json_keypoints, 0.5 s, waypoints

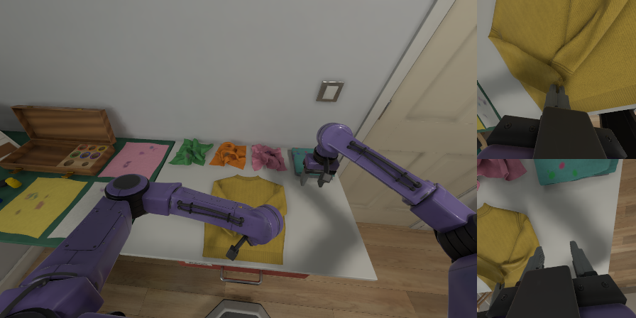R 547 -219 932, 0 0 -100, 1 -100 0, 53. L 380 28 856, 29 29 -91, -62 -67 -41, 4. Base. Head 6 46. Camera 131 8 1455, 69 7 -72, 10 -100 0
{"right": {"points": [547.1, -219.6, 1051.7, 546.8, -182.9, 931.8, 547.8, -255.8, 931.7]}, "left": {"points": [345.2, -7.1, 965.8, 372.4, 19.5, 851.4, 387.4, 35.7, 861.3]}, "base": [0.0, 0.0, 0.000], "head": [0.100, 0.799]}

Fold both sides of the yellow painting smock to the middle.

{"right": {"points": [547.1, -219.3, 1051.6, 546.8, -182.5, 931.6, 547.8, -255.4, 931.5]}, "left": {"points": [341.9, -13.3, 944.0, 370.2, 13.1, 829.6, 387.5, 29.1, 840.6]}}
